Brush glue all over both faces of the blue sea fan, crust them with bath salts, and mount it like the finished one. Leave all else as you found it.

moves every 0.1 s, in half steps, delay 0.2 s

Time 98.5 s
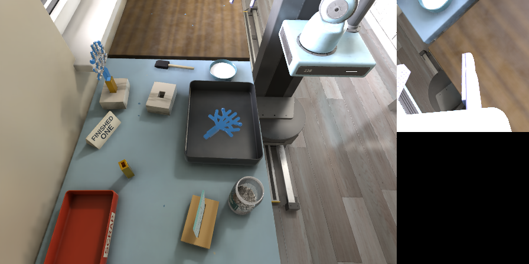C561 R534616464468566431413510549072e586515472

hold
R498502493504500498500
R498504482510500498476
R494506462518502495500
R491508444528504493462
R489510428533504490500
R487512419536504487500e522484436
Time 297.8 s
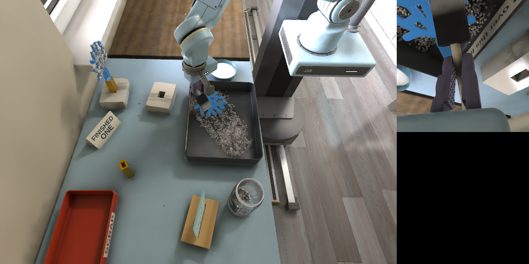C561 R500638368501600499416500446008e546550424

R500510494503538503500
R500512497504520501500
R501512499504508501500
R502508507503506500500
R505502512503510500500
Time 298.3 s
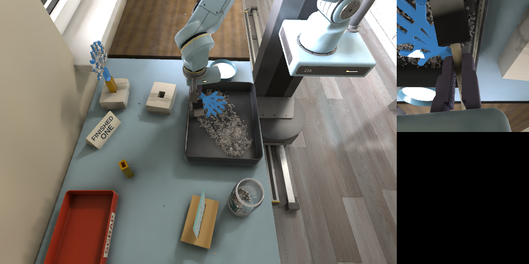C561 R500640366500600501402500480008e547550419

R504500517503512500500
R504500517503512500500
R504502517504512501500
R505502515504512501500
R505500512503512500500
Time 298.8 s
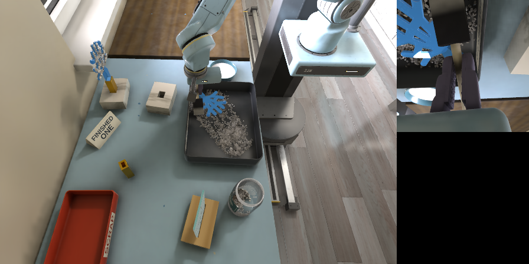C561 R500641369500600503401500489009e548549420

R504500514503512500500
R505500515503512500500
R505500515504512498500
R504500514504512498500
R505502512503512500500
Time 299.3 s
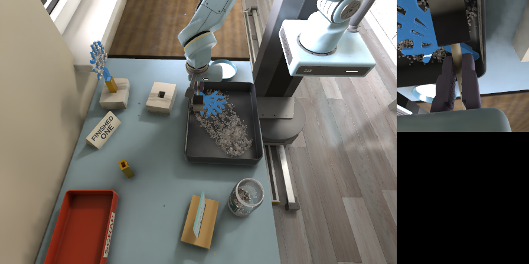C561 R502641373500600505400500501009e549546420

R504500514503512500500e502496507
R505500515503512500500e500496508
R504502514503512500500
R505500512503512500500
R504500514504512498500
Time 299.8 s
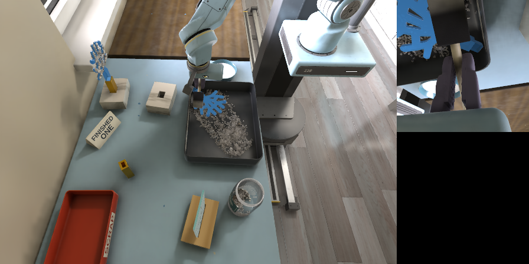C561 R503641377501600508401500514009e550545421

R504500514504512498500
R505500512503512500500
R505500512503512500500
hold
hold
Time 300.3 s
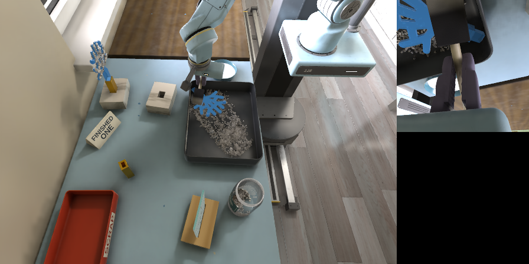C561 R504641380503599510403500524009e551544422

R499496499
R500490497
R500486497
R500486497
hold
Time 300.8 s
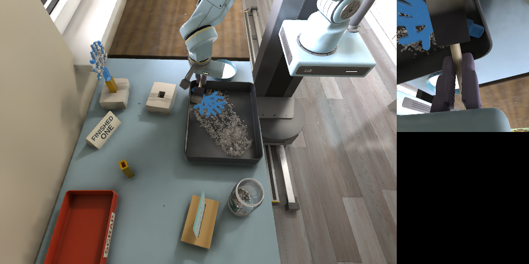C561 R504639381503599511404500527008e552543422

hold
hold
R499492501496500502500
R498482506493500502500
R496474510490494502500
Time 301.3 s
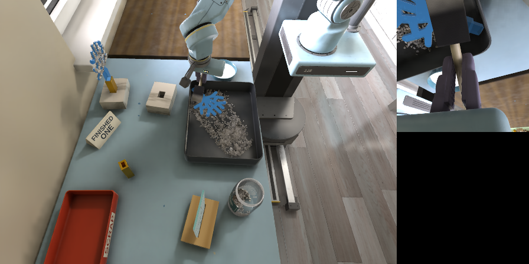C561 R504638381503599511404500527008e552542422

R494474513487484502500
R492474515487468502500e500486545
R491478516486454501500
R488488516487442499500
R490496515491434498500
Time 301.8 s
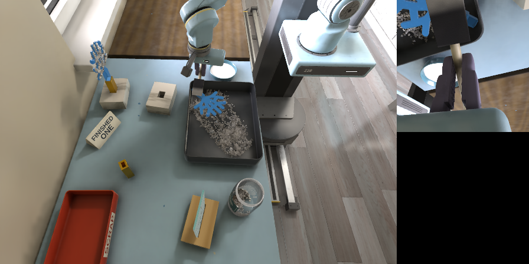C561 R503631384500600501400500509008e553538432

R488500513494430498500
R488500513493430499500e480520538
R490500515493430496500e478522540
R491500516494430495500e479524532
R492500515496428496500e482524524
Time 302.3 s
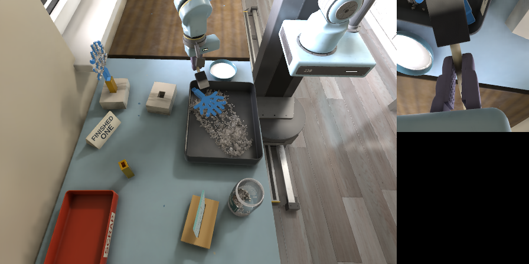C561 R500630387504600494411501454008e549540440

R491502516496428496500e483524519
R491502516495430493500e482524514
R491502516497430492500e482524508
R491500516498428493500e483524504
R491502516500428494500e486522501
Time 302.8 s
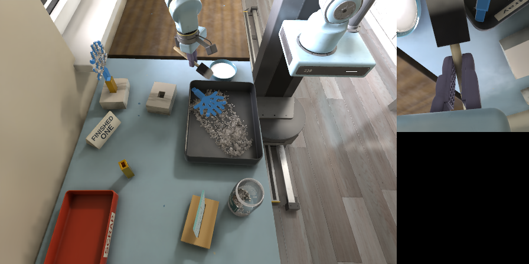C561 R497630392514599495465501406008e543548447

R490504518501430493500
R490502518501428493500
R490502518501428493500
R490502518502428494500
R488504519502430494500e495510490
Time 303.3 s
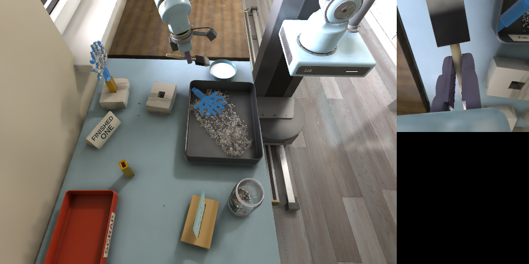C561 R495630397520598506525501403008e540553446

R488504519505430494500e495510493
R487504521507428495500
R487504518505428497500
R487506518505428497500
R485506516505430497500
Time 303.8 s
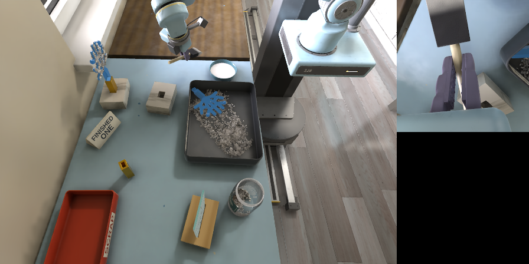C561 R491631402516596522580501440008e539555443

R485504516507430498500e503494505
R484504518508430500500e505492512
R484506518507430501500
R484506515507428501500
R484506515506428502500
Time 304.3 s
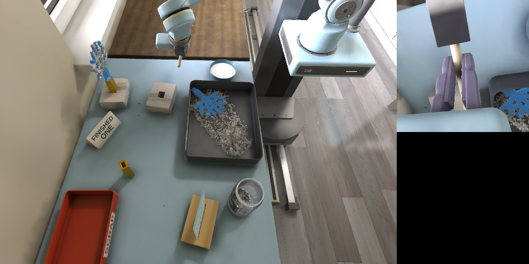C561 R487633407496594534600500509008e541552444

R484506515506428502500e509486532
R485506514504428504500e508488539
R484508512503430505500e509488541
R485508511503430505500e508490542
R485508511503432505500e508494545
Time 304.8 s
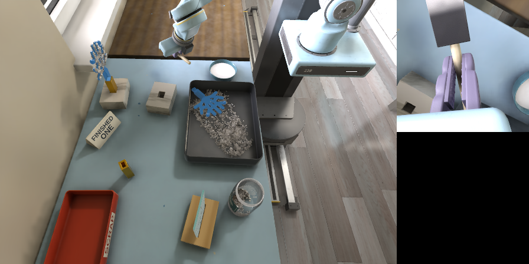C561 R483635411474592530576500565008e543549450

R485514511503438505500e505500545
R488522511502444507500e501508544
R489534509500456506500
R492544509500470506500
R493550507502484504500
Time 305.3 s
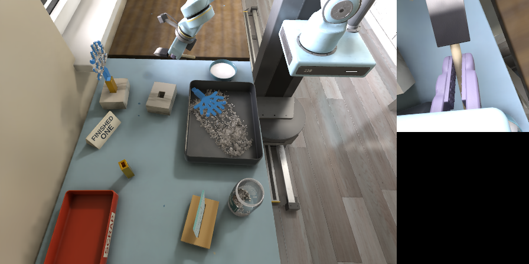C561 R479638413455589511524500597008e544548461

R495548506
R497538503500498503500
R497528503e489520503
R499516501
R499508501
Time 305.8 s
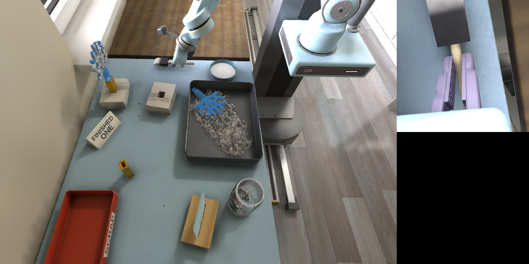C561 R477650415451587505509500600008e540555463

R500502500
hold
hold
hold
R500500500500500500513
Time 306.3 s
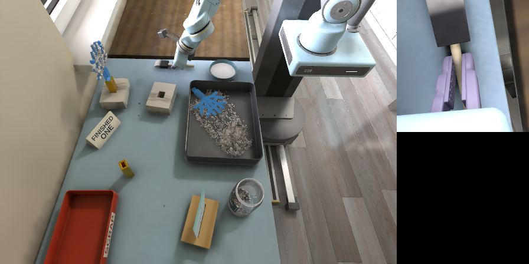C561 R477653415451587504509500600008e539557464

hold
hold
hold
R501500501500502500504
R500498503
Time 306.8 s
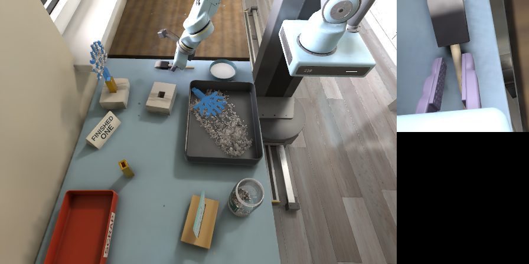C561 R477653415451587504509500600022e539557464

R500498503500500500500
R500500506
R500496506
R500488503
R501474499
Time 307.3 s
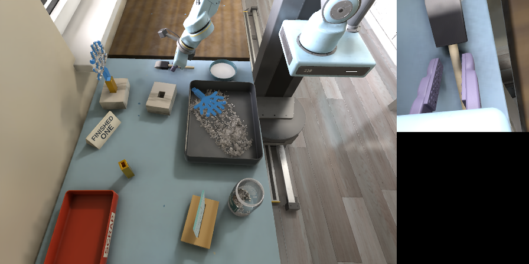C561 R477652416451587505509500600026e540556464

R500462497
R504452493e517472505
R510444482500498497500
R519444463500494494525
R529450443500492492500
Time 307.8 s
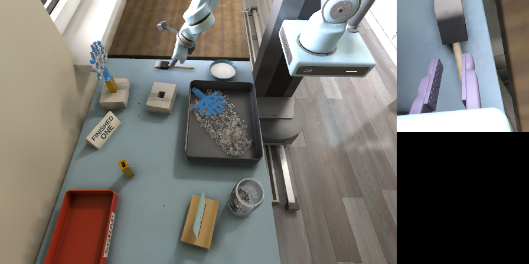C561 R478643415451587505509500600026e544549465

R542458422499492489540e509480468
R551466409501490484535e503488460
R555470402499488483500e500492452
R556472398499488483500e498496448
R557474400501488484500e498500445
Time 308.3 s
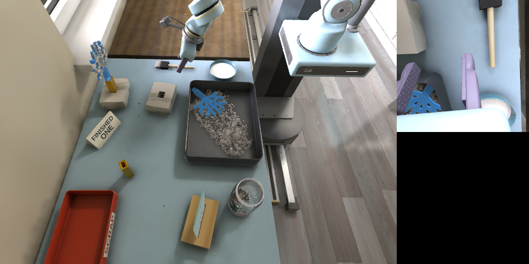C561 R487632399459591501502500600064e546544458

R556476398501488484500e498504439
R555478399501488487500e499504438
R555482399501488490500e502506432
R555484399500488497500e506504430
R555486399500488503500e510502429
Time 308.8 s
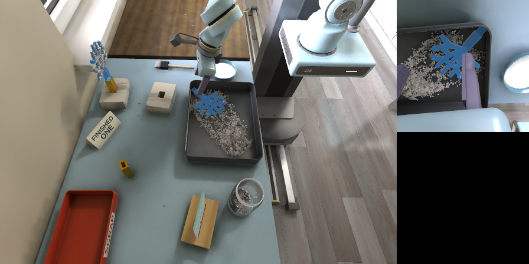C561 R503625371473596497490500600072e546544442

R552488399499490510500e517500427
R551490398495488517500e524498425
R549492397493488526500e530494425
R549494397491488535500e536492420
R546496397488488543500e546494415
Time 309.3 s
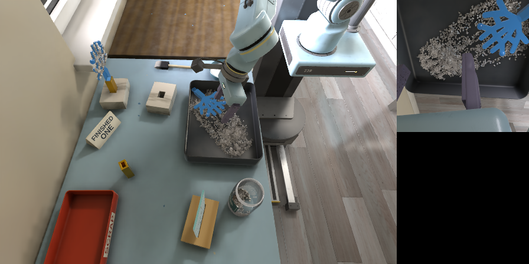C561 R519621341466594492478500598072e552544418

R548496395486488552500e554498409
R546496397482488559500e561504404
R542498401480488562500e562514403
R540496410480488562500e564526404
R536496417478490561500e563534409
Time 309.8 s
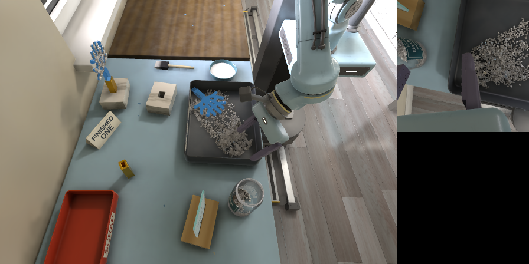C561 R532619313430567476468501595072e567545393

R533496430481492555500e556538419
R524496452487494539500e546530439
R514498472492496525500e536516462
R504498490e520506483
hold
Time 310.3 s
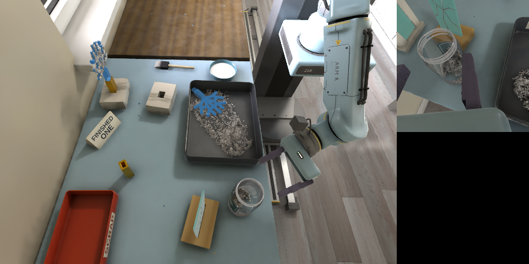C561 R541618296411527463461500592072e579552376

hold
R500500500
R499502499
R491506498
R481512494e504508493
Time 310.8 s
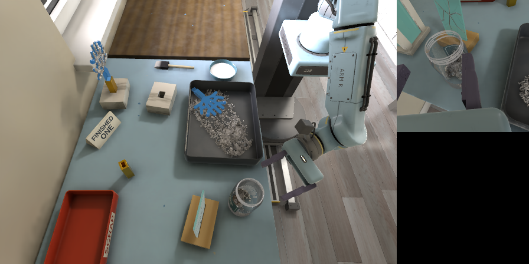C561 R541618294410522462460500592072e582553374

R470518489e502514489
R465520485
R461518487
R465514488
R470512489
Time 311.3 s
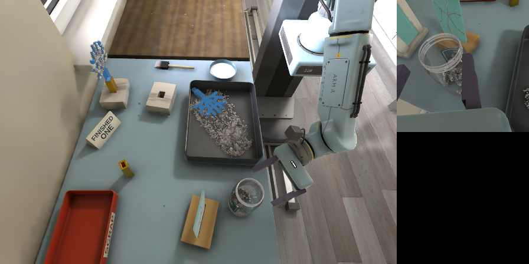C561 R534622291410522462461500592072e580558372

R475508489500498500495
R485506490
R492502491499500501493
hold
R500502497500500500500
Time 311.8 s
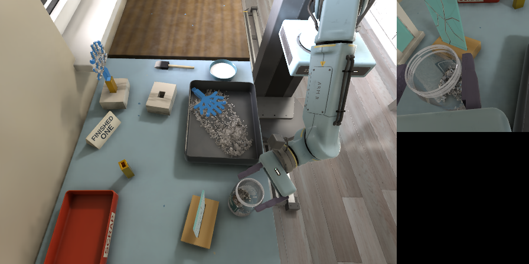C561 R528624288411522461460500592067e578561371

R501500499500500500460
R501500499500500500460
R500500500500500500490
R499500501500500500490
R500500500500500500490
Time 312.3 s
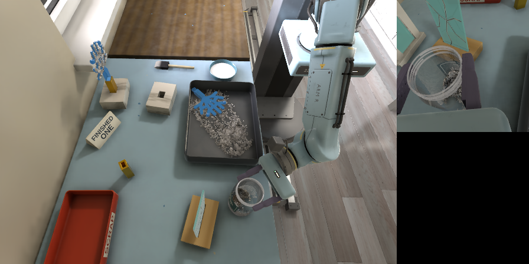C561 R528625287410521461460500592061e578562370

R500500500
hold
hold
hold
hold
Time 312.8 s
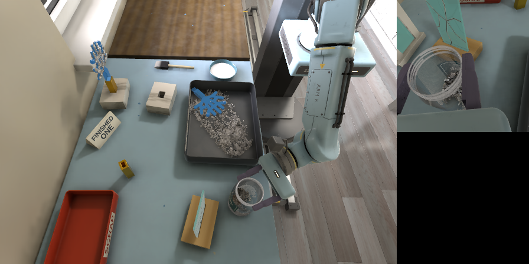C561 R528625288410522461460500592061e578562370

hold
hold
hold
R500494500
R500486500
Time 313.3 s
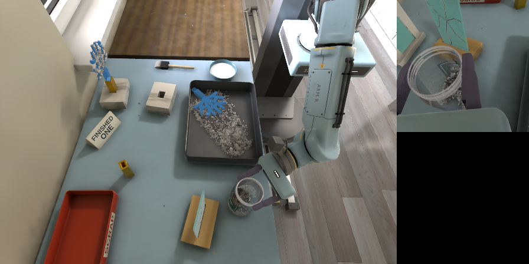C561 R528625288410521461460500592061e578562370

R500472503500500497500
R500458508500502494500e497470521
R501446525499508489500e495454533
R501444544500514482500e495442544
R501454565500520470500e492438554
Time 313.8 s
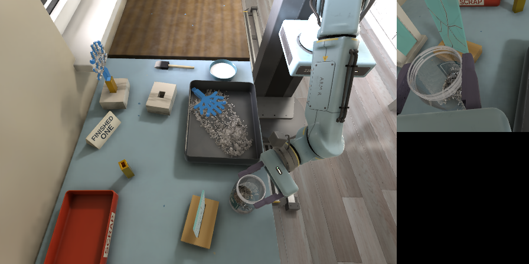C561 R528618289411525462461501592061e578555375

R499470582498524460500e484440563
R500486596496528456500e477444571
R502498603493530454500e473454572
R502510603492532452500e469462577
R500516602490532451500e465470579
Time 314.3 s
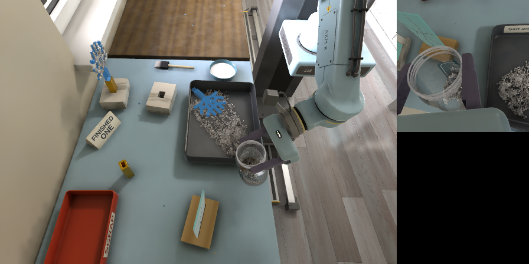C561 R528609307416549478480510597061e575542388

R499522603486532453500e462476584
R497524602485532454500e461482589
R499526598482530454500e460488593
R498526592478530456500e460494596
R498526584475532456500e459502597
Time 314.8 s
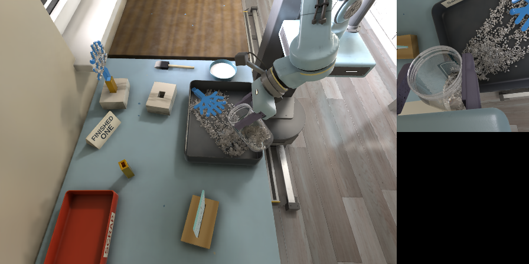C561 R528614338443582492519522596061e563533415

R497524570473532458500e459512592
R497522551471532461500e458522586
R498520533468532461500
R501518514467532462500
R500518503464532465500
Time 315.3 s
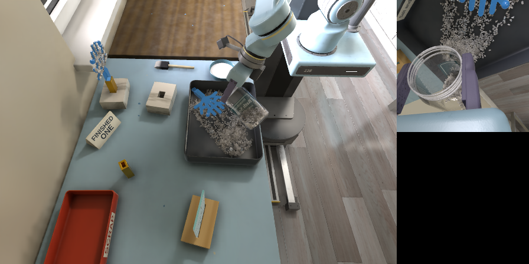C561 R527620355472595484551529581061e555535435

R500518497461530468500
R498518496460530470500
R500516497463526475500
R501512499469522481500
R501508499478516486500
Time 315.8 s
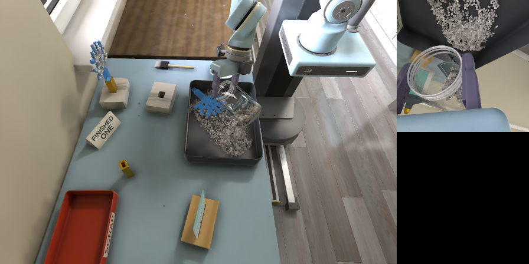C561 R527625356495589454583530548061e543548455

R499506499485510492500e490520520
R500502500493504496500
hold
hold
hold
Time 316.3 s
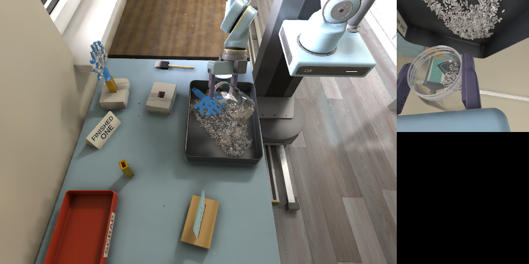C561 R527627356497581442590528534061e541553460

hold
hold
hold
hold
hold
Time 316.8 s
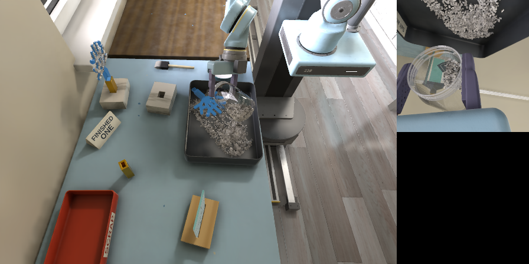C561 R527627356497581442590528535061e541553460

hold
hold
R500500500494500498500
R500500500487500494500
R499500501477500490500
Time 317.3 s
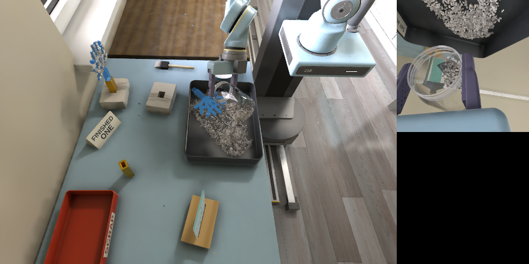C561 R527627356498581441590528535061e541553460

R497498503471502488500
R496498504474502487500
R498498506478500489500
R494500510487500494500
R488500516494500498500
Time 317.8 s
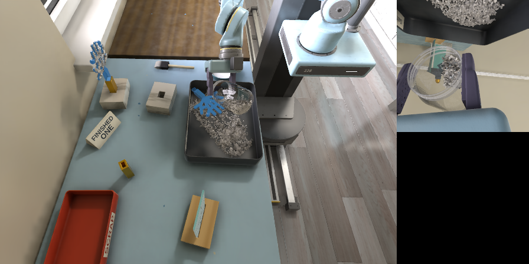C561 R527627357504569427592526529061e537565470

R486500519
R481500521499500499500
R480498517
R481500510
R481500497
